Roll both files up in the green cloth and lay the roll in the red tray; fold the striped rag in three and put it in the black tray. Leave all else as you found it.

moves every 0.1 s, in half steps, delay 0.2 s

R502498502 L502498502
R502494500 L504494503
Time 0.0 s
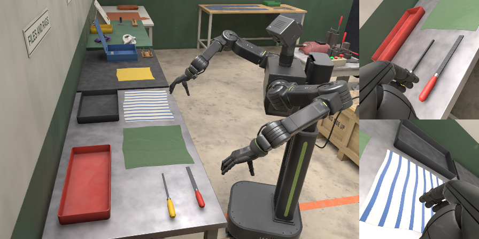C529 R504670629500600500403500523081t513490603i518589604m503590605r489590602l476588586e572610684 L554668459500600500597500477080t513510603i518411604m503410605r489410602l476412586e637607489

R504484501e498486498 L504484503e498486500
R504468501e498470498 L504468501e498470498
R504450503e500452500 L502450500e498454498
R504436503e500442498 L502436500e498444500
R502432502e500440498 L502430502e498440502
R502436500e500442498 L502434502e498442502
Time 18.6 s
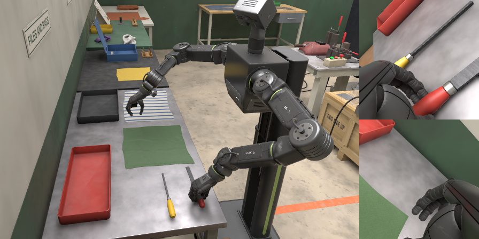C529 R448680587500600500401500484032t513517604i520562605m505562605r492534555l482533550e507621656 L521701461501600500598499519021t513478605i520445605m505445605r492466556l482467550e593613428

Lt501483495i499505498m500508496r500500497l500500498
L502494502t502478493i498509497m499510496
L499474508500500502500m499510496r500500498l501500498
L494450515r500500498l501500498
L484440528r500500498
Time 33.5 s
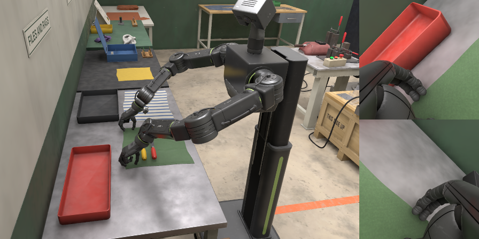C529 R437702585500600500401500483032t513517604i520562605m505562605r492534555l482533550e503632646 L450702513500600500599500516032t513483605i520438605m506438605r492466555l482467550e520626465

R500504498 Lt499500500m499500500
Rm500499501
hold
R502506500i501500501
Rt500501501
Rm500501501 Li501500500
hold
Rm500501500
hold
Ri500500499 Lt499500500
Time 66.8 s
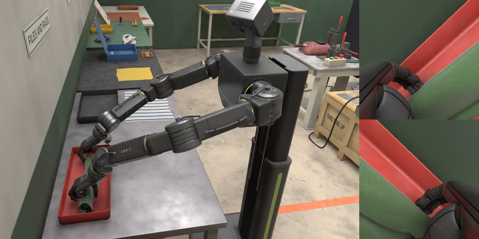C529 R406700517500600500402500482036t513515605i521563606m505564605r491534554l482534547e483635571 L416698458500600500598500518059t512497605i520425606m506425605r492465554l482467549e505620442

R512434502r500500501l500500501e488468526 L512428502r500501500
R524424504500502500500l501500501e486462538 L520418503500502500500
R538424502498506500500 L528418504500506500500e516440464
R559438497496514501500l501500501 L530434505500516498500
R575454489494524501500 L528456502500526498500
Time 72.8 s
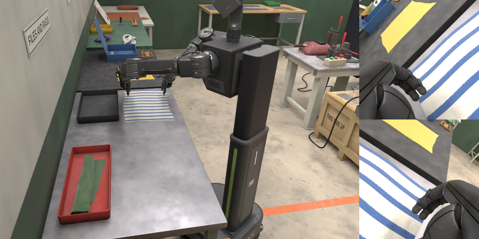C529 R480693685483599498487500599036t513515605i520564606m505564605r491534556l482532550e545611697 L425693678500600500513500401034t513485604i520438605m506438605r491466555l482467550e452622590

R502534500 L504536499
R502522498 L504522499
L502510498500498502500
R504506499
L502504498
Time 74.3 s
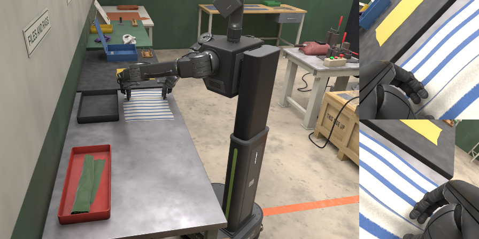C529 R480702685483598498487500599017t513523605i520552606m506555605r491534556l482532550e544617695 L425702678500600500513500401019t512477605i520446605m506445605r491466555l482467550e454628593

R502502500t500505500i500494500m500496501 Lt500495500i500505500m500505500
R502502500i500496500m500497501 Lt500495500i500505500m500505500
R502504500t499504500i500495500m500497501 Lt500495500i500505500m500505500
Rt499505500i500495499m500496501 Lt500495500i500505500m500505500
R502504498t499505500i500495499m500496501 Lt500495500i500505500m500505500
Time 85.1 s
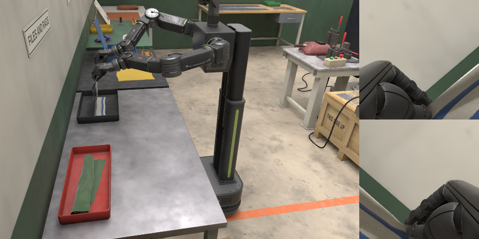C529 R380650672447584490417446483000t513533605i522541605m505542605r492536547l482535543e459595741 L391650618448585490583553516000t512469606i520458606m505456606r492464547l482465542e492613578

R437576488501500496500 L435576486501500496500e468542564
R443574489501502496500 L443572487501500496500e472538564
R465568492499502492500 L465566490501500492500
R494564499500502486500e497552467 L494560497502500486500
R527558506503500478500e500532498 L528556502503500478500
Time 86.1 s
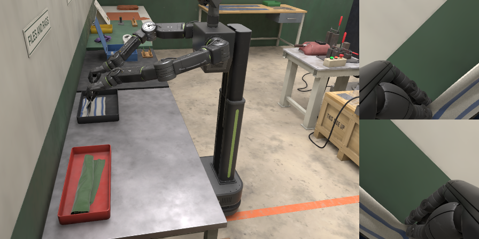C529 R376677672468595494407467482000t513533605i522541605m505542605r492536547l482535543e457610730 L387678617468595494593533518000t512469606i520458606m505456606r492464547l482465542e487622588

R555572511506500462500 L553570510508500463500
R549572510506500464500 L547570507505500466500
R543570509505500470500 L541566507505500470500e495516517
R540564506504500476500 L538560506504502476500
R532550505503500482500 L530546505502500484500
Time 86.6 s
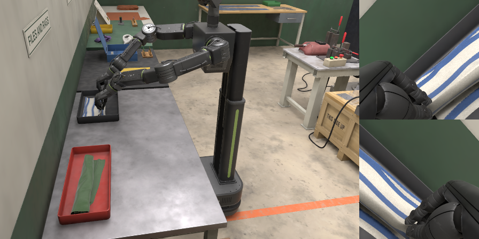C529 R387692674492600498402492481000t513533605i522541605m505542605r492536547l482535543e457614731 L398692619493600499598508519000t512469606i520458606m505456606r492464547l482465542e487625588

hold
L510510502501500496500
hold
L504500499
hold
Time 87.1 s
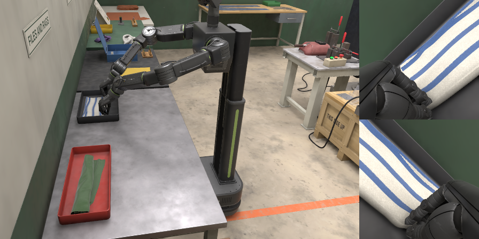C529 R391698674500600500402500481000t513533605i522541605m505542605r492536547l482535543e457617730 L402698620500600500598500519000t512469606i520458606m505456606r492464547l482465542e487627589

Rt501515495i496493497m499496498 Lt502483494i498508497m500507496
Rt500505498i499502500m500505500r500499501l500500501 L504496501t501493497i500499500m500499498r500501501l501501502
R506496503t500488500i501516501m500519501r500498505l501498504 L504494501t500510499i501483502m500484500r500501503l501502504
R506492503t500477499i499524500m500521500r500499505l501497505 L504490501t500521499i502475501m500477500r500501505l501502505
R506484501t500476499i499523499m500521500r500499504l500498505 L506484501t500523499i501476500m500478500r500501504l500501505
R506470501t499486499i498514499l500500503 L506470501t500514499i499484498m500488499
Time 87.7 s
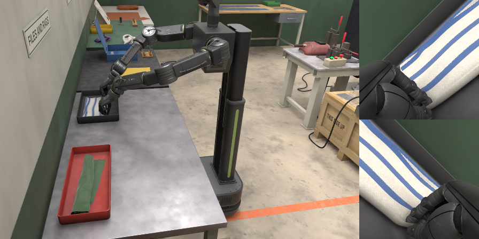C529 R391698675500600500402500481011t513528605i522551606m505553605r492534550l482534545e457617730 L402698620500600500598500519011t512472605i520451607m505447606r492465549l482466545e487626589

R508452501r500500502l500500502e497470508 L508454501i498493498r500500502l500500502
R512436502r500500502e498456514 L512436502r500500502
R524426504e498448524 L521426505i500500499l500500501
R545422507r500500502 L545422509r500500502
R569422513 L569424513
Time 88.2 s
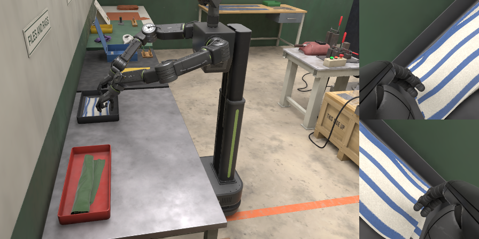C529 R392690675500600500402500481047t512509604i520569605m505569605r492534554l482532550e457610734 L403690620500600500598501519048t512491604i520430606m505430605r492466554l482467549e488621585

R591424516 L591424516
R602424518e519440560 L602424518e539456443
R608426519e522440556 L608426519e537456445
R612428520e524444552 L612428520e536458453
R612428520e526448551 L612428520e539456460
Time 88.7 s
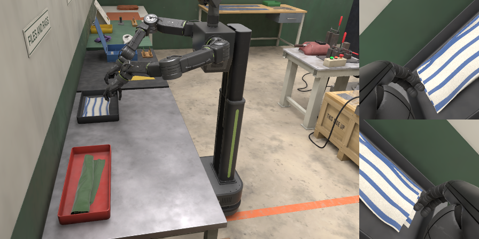C529 R408674677499600499402499481048t512509604i520569605m505570605r492534556l482532550e460597747 L418674623499600500598501519048t512491604i520431605m505430605r492466555l482467550e495612573

R604432518 L604434518e534446467
R573454513 L575454514e519456485
R539476508
hold
hold
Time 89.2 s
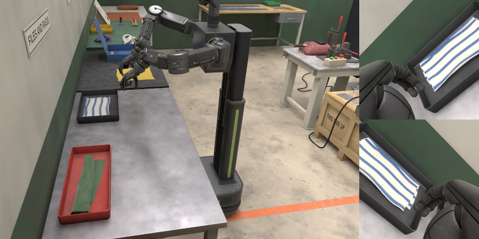C529 R428661681499600499402499481048t512509604i520569605m505570605r492534556l482532550e465589755 L438661626498600500598502519048t512491604i520431605m505430605r492466555l482467550e501603567

hold
R504498501
hold
hold
R504498503
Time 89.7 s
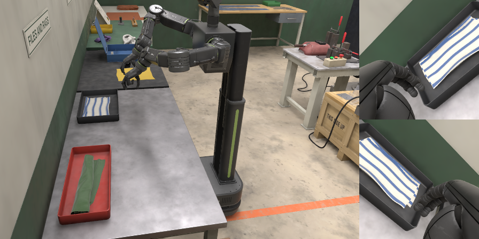C529 R428661681500600500402500481048t512509604i520569605m505570605r492534556l482532550e465589755 L439661626500600500598500519048t512491604i520431605m505430605r492466555l482467550e501603567

hold
hold
R504498501
hold
hold
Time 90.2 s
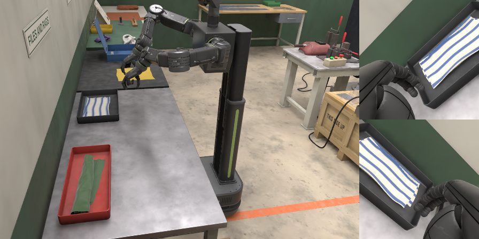C529 R428661681500600500402500481048t512509604i520569605m505570605r492534556l482532550e465589756 L439661626500600500598500519048t512491604i520431605m505430605r492466555l482467550e501603567

hold
hold
hold
hold
hold
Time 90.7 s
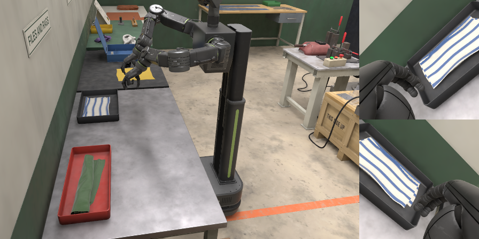C529 R429661681500600500402500481048t512509604i520569605m505570605r492534556l482532550e465589756 L439661626500600500598500519048t512491604i520431605m505430605r492466555l482467550e501603567

hold
hold
hold
hold
hold
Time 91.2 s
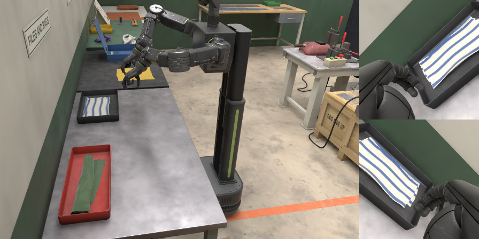C529 R429661681500600500402500481048t512509604i520569605m505570605r492534556l482532550e465589756 L439661626500600500598500519048t512491604i520431605m505430605r492466555l482467550e501603567

done
